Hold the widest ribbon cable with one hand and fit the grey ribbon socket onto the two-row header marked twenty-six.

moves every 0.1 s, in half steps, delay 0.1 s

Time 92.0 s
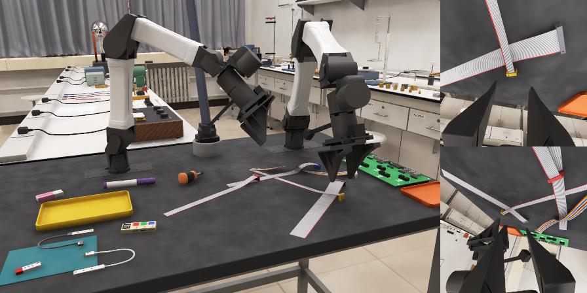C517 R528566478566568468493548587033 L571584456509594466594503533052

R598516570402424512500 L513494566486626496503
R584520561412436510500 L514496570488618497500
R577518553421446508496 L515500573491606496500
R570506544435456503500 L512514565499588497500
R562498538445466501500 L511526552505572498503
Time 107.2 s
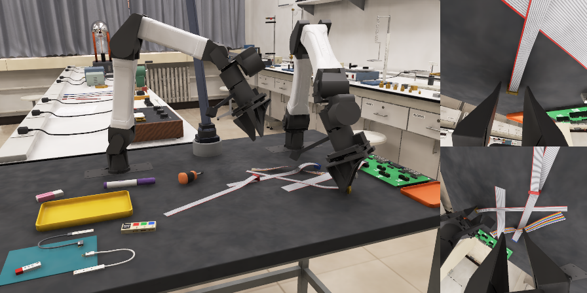C517 R523566489552583480441553561027 L577595462537589474554502584036

hold
hold
L500506500
L492498494502510501500
L481488484502518501500
L472482465497524501500
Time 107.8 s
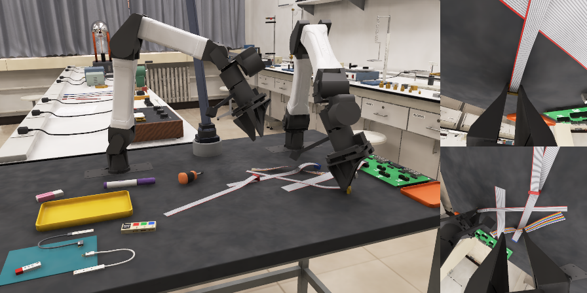C517 R523566489552583480441553561027 L576595462536589474555502583017

L465478446493528501500
L462488445493528501500
L463506456496526503500
L471520471501520503500
L480524482502514501524
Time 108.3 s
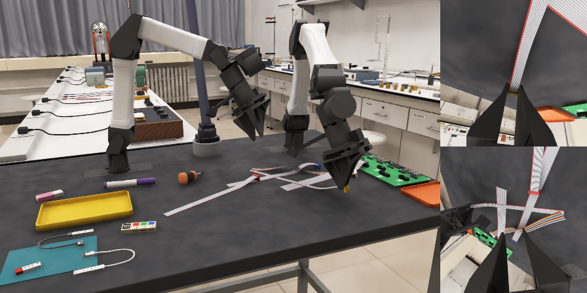C517 R523566489552583480441553561027 L572591456533588467565504576017

L485516484502510501500
hold
hold
hold
L492504485
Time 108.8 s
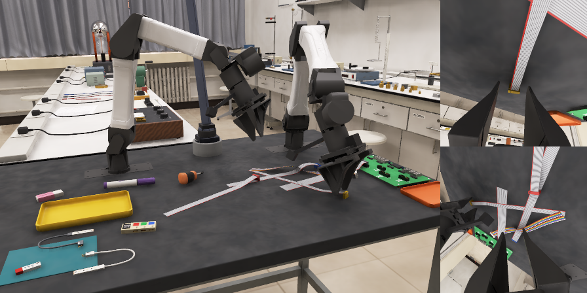C517 R523566489552583480441553561027 L571594455532589467568503573041

L492500489
L496484509505504498500
L499462526513504495503
L491446524519508493500
L476434509520512490503
L453430478514520489500
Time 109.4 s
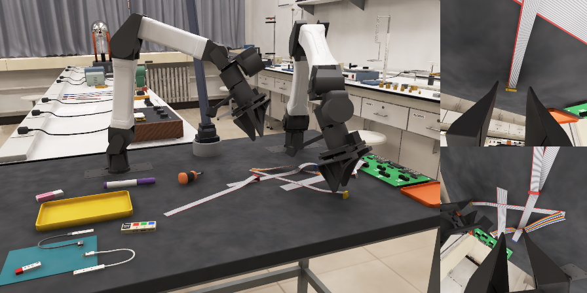C517 R523566489552583479441553561027 L570591457532590471569499572047

L434438456510526489500
L430462452509526491500
L441484461509522491500
L465500481
L486506496510508493503
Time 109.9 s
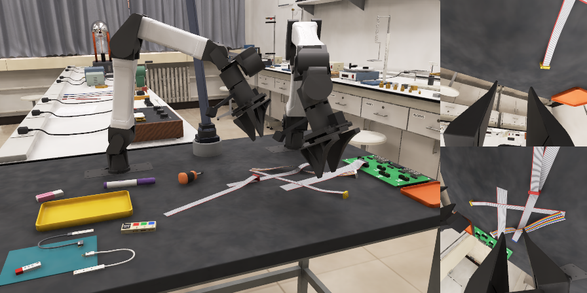C517 R523566489552583480441553561027 L558578447531588465578498563047

hold
hold
hold
hold
hold
